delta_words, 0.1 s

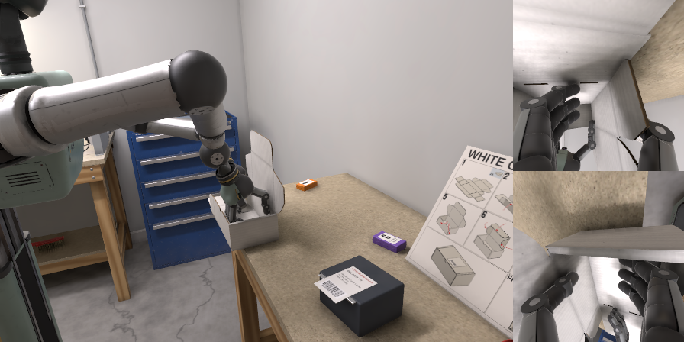R -41 448 901, 35 91 23, -89 40 -23, 60, tips 0 -40 145, 23 38 147, 0 38 146, -23 38 147. L -62 467 1053, 45 65 -61, 87 -17 46, 55, tips 0 37 145, 23 -35 146, 0 -36 147, -23 -36 147. Base. Camera 1367, -2 33 95, 100 7 0

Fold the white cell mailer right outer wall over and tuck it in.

R right 2 down 26 away 1 tipaway 0 close 1t500501500i500500500m500500500r500500500 L left 7 down 24 tipaway 1 open 1t500500500i500473501m500500500r500500500 B500500500
